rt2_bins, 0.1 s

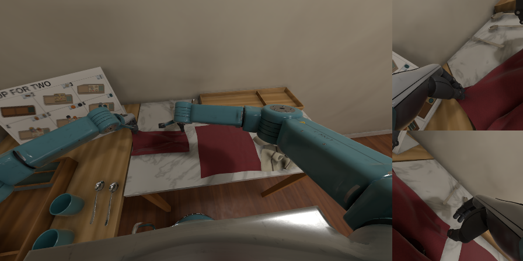R 550 7 890, 0 0 -100, 100 0 0, 29, tips 15 25 124, 21 69 125, 4 69 125. L 555 239 887, 0 0 -100, -100 0 0, 0, tips 14 -42 126, 22 -51 126, 9 -53 126. Base. Camera 127 -10 1401, 60 -8 -79, -13 -99 0

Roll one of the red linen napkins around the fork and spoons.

0 128 129 127 128 129 128 177 128 128 128 128 128 128 128 128 128 128 128 128 128 128 128 255 128 128 128 128 128 128 128 128 128 128 128 128
